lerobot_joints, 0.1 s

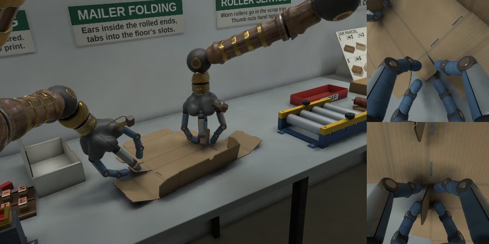R joints 25 58 -97 62 64 -70 -11, 738 -125 820, -1 0 -100, 57 82 -1, 42, tips 0 -31 178, 31 -1 178, 0 30 178, -31 0 179. L joints 57 45 -93 79 76 -61 27, 683 166 848, 9 -55 -83, -99 -17 0, 43, tips 0 32 179, 31 0 179, 0 -31 179, -31 0 179. Torso joints 528. Base. Camera -94 362 1283, 83 -41 -38, -47 -88 -8
{"right_j1.pos": 25.1, "right_j2.pos": 57.9, "right_j3.pos": -97.3, "right_j4.pos": 62.2, "right_j5.pos": 63.6, "right_j6.pos": -70.3, "right_j7.pos": -11.0, "right_grip.pos": 22, "right_thumb_x.pos": 0.0, "right_thumb_y.pos": -31.3, "right_thumb_z.pos": 178.4, "right_index_x.pos": 31.0, "right_index_y.pos": -0.7, "right_index_z.pos": 178.2, "right_middle_x.pos": 0.3, "right_middle_y.pos": 30.4, "right_middle_z.pos": 177.9, "right_ring_x.pos": -31.2, "right_ring_y.pos": -0.1, "right_ring_z.pos": 178.9, "left_j1.pos": 57.0, "left_j2.pos": 44.6, "left_j3.pos": -93.2, "left_j4.pos": 79.0, "left_j5.pos": 75.9, "left_j6.pos": -61.4, "left_j7.pos": 26.5, "left_grip.pos": 22, "left_thumb_x.pos": 0.0, "left_thumb_y.pos": 31.7, "left_thumb_z.pos": 178.9, "left_index_x.pos": 30.7, "left_index_y.pos": -0.4, "left_index_z.pos": 179.1, "left_middle_x.pos": 0.0, "left_middle_y.pos": -31.4, "left_middle_z.pos": 178.9, "left_ring_x.pos": -31.1, "left_ring_y.pos": 0.0, "left_ring_z.pos": 178.9, "t1.pos": 527.8, "forward.pos": 0.0, "left.pos": 0.0, "turn_left.pos": 0.0}

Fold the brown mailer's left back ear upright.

{"right_j1.pos": 24.9, "right_j2.pos": 57.1, "right_j3.pos": -97.7, "right_j4.pos": 61.3, "right_j5.pos": 62.9, "right_j6.pos": -68.9, "right_j7.pos": -11.1, "right_grip.pos": 23, "right_thumb_x.pos": 0.0, "right_thumb_y.pos": -31.3, "right_thumb_z.pos": 179.4, "right_index_x.pos": 32.0, "right_index_y.pos": 0.4, "right_index_z.pos": 180.2, "right_middle_x.pos": -0.7, "right_middle_y.pos": 32.5, "right_middle_z.pos": 179.9, "right_ring_x.pos": -31.5, "right_ring_y.pos": -0.1, "right_ring_z.pos": 179.0, "left_j1.pos": 57.0, "left_j2.pos": 44.6, "left_j3.pos": -93.3, "left_j4.pos": 79.1, "left_j5.pos": 75.7, "left_j6.pos": -61.4, "left_j7.pos": 26.9, "left_grip.pos": 22, "left_thumb_x.pos": 0.0, "left_thumb_y.pos": 31.8, "left_thumb_z.pos": 179.2, "left_index_x.pos": 31.1, "left_index_y.pos": -0.4, "left_index_z.pos": 179.3, "left_middle_x.pos": 0.0, "left_middle_y.pos": -31.7, "left_middle_z.pos": 179.0, "left_ring_x.pos": -31.6, "left_ring_y.pos": 0.2, "left_ring_z.pos": 179.3, "t1.pos": 526.7, "forward.pos": 0.0, "left.pos": 0.2, "turn_left.pos": 0.0}
